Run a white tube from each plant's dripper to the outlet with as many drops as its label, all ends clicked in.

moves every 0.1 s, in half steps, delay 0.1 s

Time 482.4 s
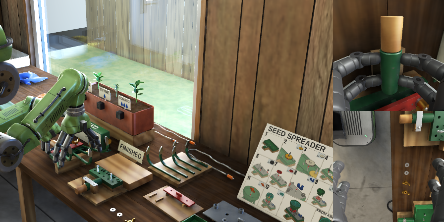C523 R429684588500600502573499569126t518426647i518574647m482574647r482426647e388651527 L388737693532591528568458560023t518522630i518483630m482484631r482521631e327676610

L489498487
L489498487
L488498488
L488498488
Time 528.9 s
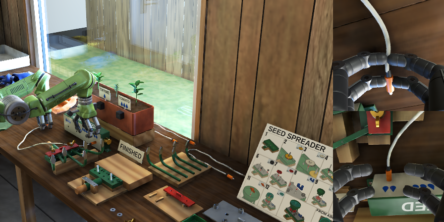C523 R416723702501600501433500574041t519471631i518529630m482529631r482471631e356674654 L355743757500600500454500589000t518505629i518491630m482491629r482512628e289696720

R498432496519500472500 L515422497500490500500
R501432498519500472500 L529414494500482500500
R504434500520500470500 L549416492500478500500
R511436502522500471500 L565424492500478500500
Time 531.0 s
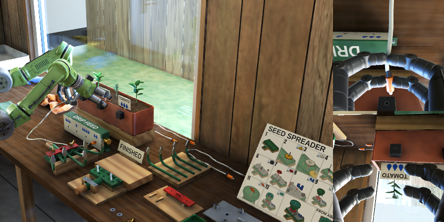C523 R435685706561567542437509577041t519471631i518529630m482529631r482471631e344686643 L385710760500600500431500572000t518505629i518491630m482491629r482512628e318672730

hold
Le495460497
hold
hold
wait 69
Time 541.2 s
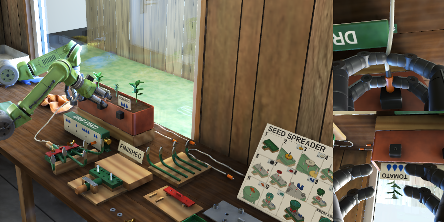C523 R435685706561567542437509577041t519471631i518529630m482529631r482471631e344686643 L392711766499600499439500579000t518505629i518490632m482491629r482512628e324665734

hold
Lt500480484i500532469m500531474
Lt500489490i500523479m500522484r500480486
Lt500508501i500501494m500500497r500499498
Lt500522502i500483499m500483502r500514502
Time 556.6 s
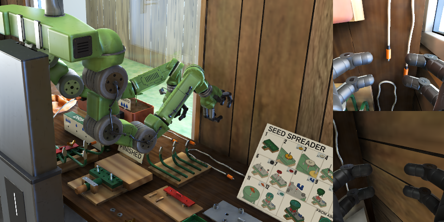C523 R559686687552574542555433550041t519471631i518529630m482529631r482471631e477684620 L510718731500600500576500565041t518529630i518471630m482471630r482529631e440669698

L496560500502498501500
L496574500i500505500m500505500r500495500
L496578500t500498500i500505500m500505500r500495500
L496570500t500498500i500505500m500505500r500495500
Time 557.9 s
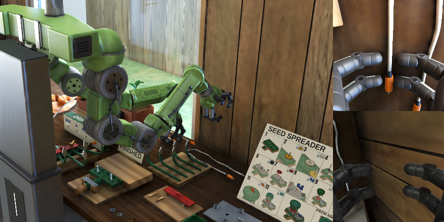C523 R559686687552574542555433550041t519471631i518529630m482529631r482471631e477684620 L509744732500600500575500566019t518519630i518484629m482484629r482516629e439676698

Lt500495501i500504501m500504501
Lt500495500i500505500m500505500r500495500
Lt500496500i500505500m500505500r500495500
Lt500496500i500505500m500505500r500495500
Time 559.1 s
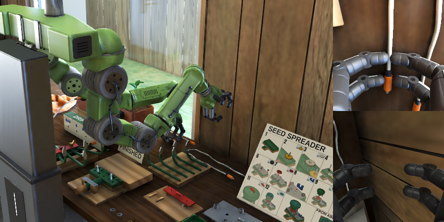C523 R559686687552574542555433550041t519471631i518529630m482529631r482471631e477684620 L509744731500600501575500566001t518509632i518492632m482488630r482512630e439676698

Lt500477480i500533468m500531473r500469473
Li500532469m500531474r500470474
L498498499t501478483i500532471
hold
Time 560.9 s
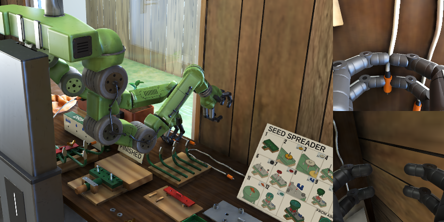C523 R559686687552574542555433550041t519471631i518529630m482529631r482471631e477684620 L509744731500600500575500566000t518507630i518493630m482489629r482510629e439676698

L498472499
L500452500
L499436502
L501412503
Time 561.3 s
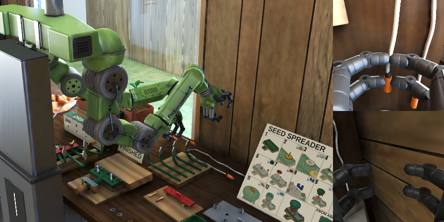C523 R559686687552574542555433550041t519471631i518529630m482529631r482471631e477684620 L509741731500600500575500566000t518507630i518493630m482489629r482510629e439675698

L500398504
L498386508502500497500
R495498501499498502500 L494386510503500490500
R486498513498498503500 L489386510507498481500
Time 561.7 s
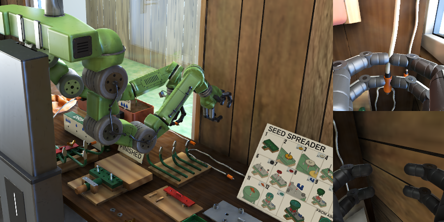C523 R559686687552574542555433550041t519471631i518529630m482529631r482471631e477684620 L510719733501600501575498566000t518507630i518493630m482489629r482510629e440670698

R475498527495500504500 L486386513509498473500
R461496547493500508500 L484386516511498469500
R450496561491498511500 L482386519511496469500
R441496574487498514500 L481390521511496469500
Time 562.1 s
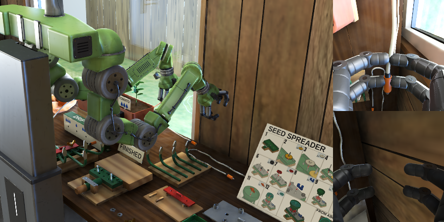C523 R555686692549577540557437552041t519471631i518529630m482529631r482471631e478682624 L508695735520598508573480566000t518507630i518493630m482489629r482510629e435669698

R436500581486498515500 L476392525512498468500
R433504583488498516500 L470396531512498468500
R434512582488498516500 L465400535509498468500
R437528577486498515500 L462406538509498468500
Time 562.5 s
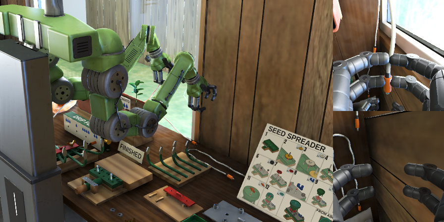C523 R542687709540585533563448558041t519471631i518529630m482529631r482471631e478675636 L504672741542589516564458565000t518507630i518494630m482489629r482510629e429668700

R444544569488498516500 L460416541510498471500
R453564556488498516500 L465434535509498477500
R465580544489498515500 L474452524506498482500
R478594529489498515500 L486472513503500490500
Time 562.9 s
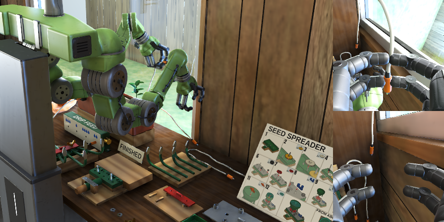C523 R530696724529592525567462563041t519471631i518529630m482529631r482471631e477671647 L497655750559578522552442563000t518507630i518494630m482489629r482510629e424667706

R488600516490498517500 L494488503502500497500
R494596506491498516500
R497586501492498514500
R498566499
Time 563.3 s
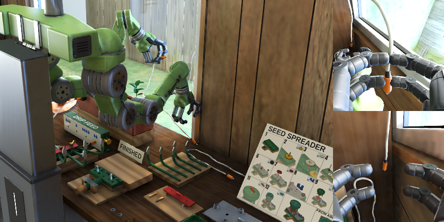C523 R526716729518597516570476567041t519472631i518529630m482529631r482471631e479672651 L495651752562574524549439562000t518507630i518494630m482489629r482510629e423668707

R498546499e505502503
R498524499500498500500
hold
hold
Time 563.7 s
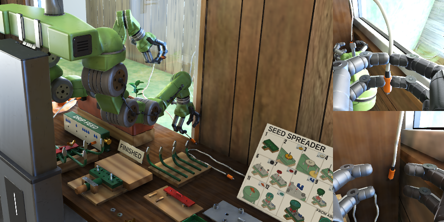C523 R526727729514598514570480568041t519471631i518529630m482529631r482471631e480672652 L495651752562574524549439562000t518507630i518494630m482489629r482510629e423667707

hold
hold
R499498497
R500498496 L499498497
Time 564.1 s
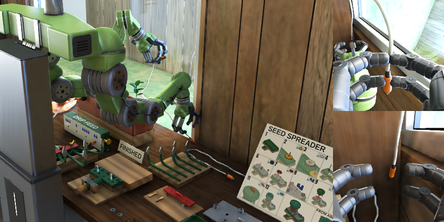C523 R526727729514598514570480569041t519471631i518529630m482529631r482471631e480673652 L495651752562575524550439562000t518507630i518494630m482489629r482510629e423667707

L500498496
hold
hold
R499498497
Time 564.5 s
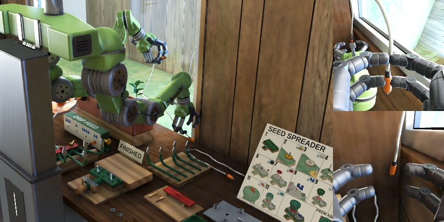C523 R526727729515598514570480569041t519471631i518529630m482529631r482471631e480673652 L495651752562575524550439562000t518507630i518494630m482489629r482510629e423667707

hold
hold
hold
hold
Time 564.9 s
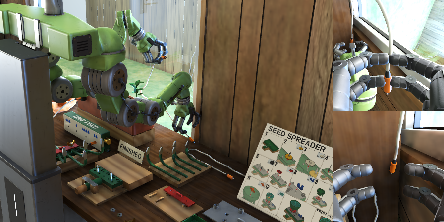C523 R526727729515598514570480569041t519471631i518529630m482529631r482471631e480673652 L496651752562575524550439562000t518507630i518494630m482489629r482510629e423667707

hold
hold
hold
hold
hold
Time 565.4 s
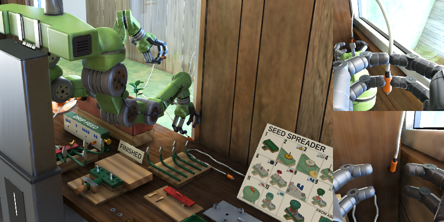C523 R526727729515598514570480569041t519471631i518529630m482529631r482471631e480673652 L496651752562575524550439562000t518507630i518494630m482489629r482510629e423667707

hold
hold
hold
hold
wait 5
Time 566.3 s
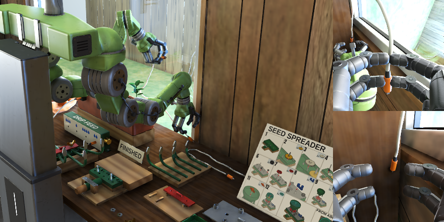C523 R526727729515598514570480569041t519471631i518529630m482529631r482471631e480673652 L496651752562575524550439562000t518507630i518494630m482489629r482510629e423667707

hold
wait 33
Lt501478481
hold
hold
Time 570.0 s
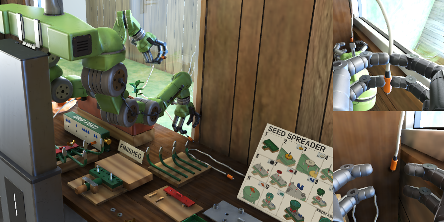C523 R526727729515598514570480569041t519471631i518529630m482529631r482471631e480673652 L496651752562575524550439562000t518507630i518494630m482489629r482510629e423667707

hold
hold
hold
hold
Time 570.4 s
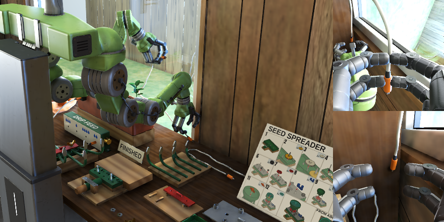C523 R526727729515598514570480569041t519471631i518529630m482529631r482471631e480673652 L496651752562575524550439562000t519507630i518494629m482489629r482510629e423667707

hold
hold
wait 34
L495502497495500504500
R499498495500502500500 L489506496492502509500i500531471
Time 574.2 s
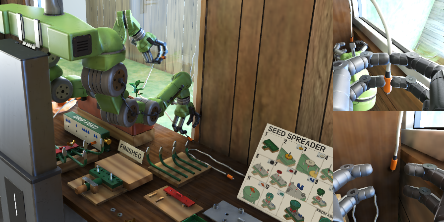C523 R526727729515598514570480569041t519471631i518529630m482529631r482471631e480673652 L495651752562575523550439562000t519507630i518494629m482489629r482510629e423667707

R499498495499504502500 L485512494486504515500
R499498495 L482520494482504519500
R500498496499502502500 L484526495480504523500
R501498494499502502500 L488532497478506526500
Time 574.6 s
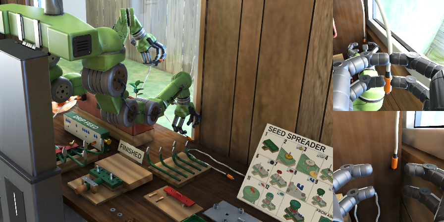C523 R526727728514598513571481567041t519471631i518529630m482529631r482471631e480673652 L492655751553584513558453567000t519507629i518494629m482489629r482510629e423663708

R500498493499504502500 L493534500477506528500
R500500493499504502500 L497536501475506527500
R500500496499504502500 L499540502476506525500t499479483
R500498496499504502500 L497546501481506521500
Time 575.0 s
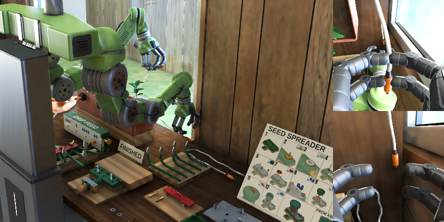C523 R526727727513598512573482566041t519471631i518529630m482529631r482471631e480672652 L491663751536593495568478570000t519506629i518494629m482489629r482510629e423652710

R499498495499502502500e502498504 L497554501487502514500e499482502
R500498493499502502500 L496558500t499479482e491504492
L496548500i500532471r500469475e494522494
L497534498503500499500e497526498
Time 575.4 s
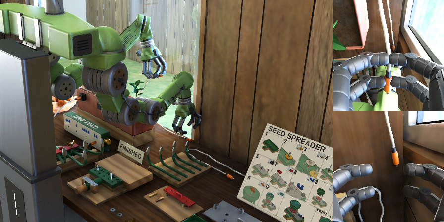C523 R526728727512599511575484564041t519471631i518529630m482529631r482471631e481672652 L490675751528595487570489570000t519505630i518494629m482489629r482510629e423647710

Re503490506 L498516499r500469474
R499498497500502500500
hold
R499498497
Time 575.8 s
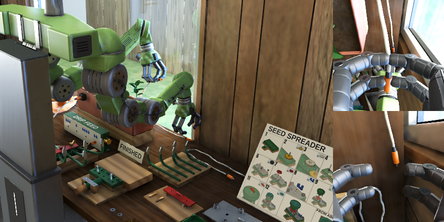C523 R526727727512599511575484564041t519471631i518529630m482529631r482471631e481672652 L490678752528595488571488570000t518505629i518495629m482489629r482510629e422651710

R498498499500498500500t500503500i500497500m500497500r500503500
R495500504500490500500t500505500i500495500m500495500r500505500
R490504513501478498500m500495500r500505500
R484508523505464496500t500503500i500495500m500495500r500505500
R482514531507456495500t500502500i500495500m500495500r500505500
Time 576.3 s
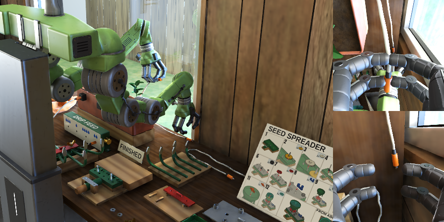C523 R525728728511599512570484569033t519476631i518525630m482525631r482475630e481672653 L490678752528595488570488570000t518505629i518495629m482489629r482510629e422651710

R486528531506458494500t500502500m500496500r500504500
R496540527505468496500t500503500i500497500m500497500r500503500 L499498497
R503544518504482498500t500503500
R507540508t500503498i500493497m500493497r500507497
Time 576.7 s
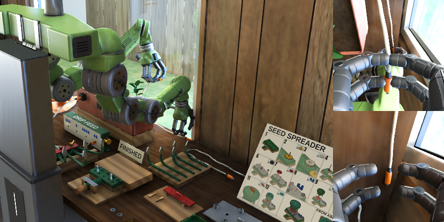C523 R523734735511598518547479586026t519478631i518520630m482520631r482480630e480672655 L490678752528595488570488570000t518505629i518495629m482489629r482510629e422651710

R503530502t500501500i500499500m500499500r500501500
R501522498t500503498i500495498m500495498r500505498
R499516497t500500501i500503502m500503502r500497502
R499514495t500502500i500499501m500499501r500501501
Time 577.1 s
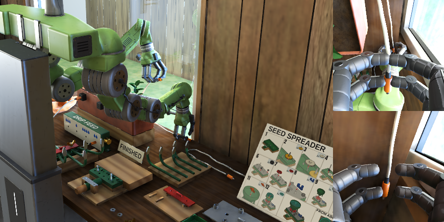C523 R524741737510598519545478587020t519481630i518517629m482517630r482483629e481672656 L490678752528595488570488570000t518505629i518495629m482489629r482510629e422651710

R498508496t500504501i500497501m500497501r500503501
R499502497t500505500m500495500
Rt500505500i500495500m500495500r500505500
Rt500504500i500496500m500495500r500505500
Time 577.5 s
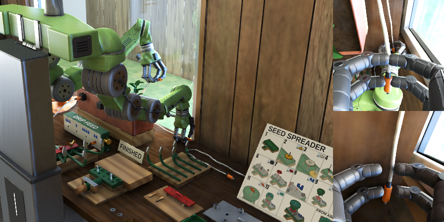C523 R524744737510598519545478587013t519485630i518514630m482514630r482486630e481672656 L490678752528595488570488570000t518505629i518495629m482489629r482510629e422651710

Rt500503500i500496500m500495500
Rt500503500i500495500m500501500r500499500
Rt500504500i500495500m500501499
Rt500504500i500495500
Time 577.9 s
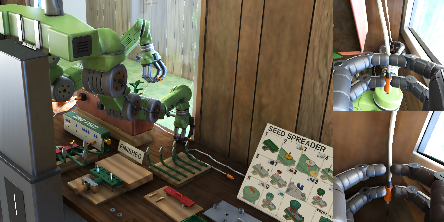C523 R524743737510598520545478587005t519489630i518510630m482511631r482488631e481672656 L490678752528595488570488570000t518505629i518495629m482489629r482510629e422651710

Rt500504500i500495500
Rt500504500i500495500
Rt500505499i500494499
Rt500501498i500497498m500499500r500501499
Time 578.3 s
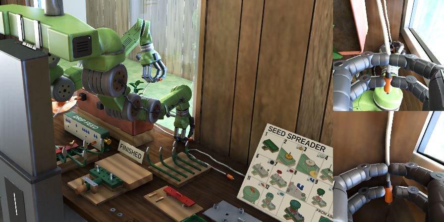C523 R524743737510598519545478587000t519492632i518507632m482512630r482487631e481672656 L490678752528595488570488570000t518505629i518495629m482489629r482510629e422651710

Rt500510492i500484488m500486492r500515492
Rt500519484i500472476m500474481r500526481
Rt500520483i500471474m500473479r500527479
Rt500521483r500528479
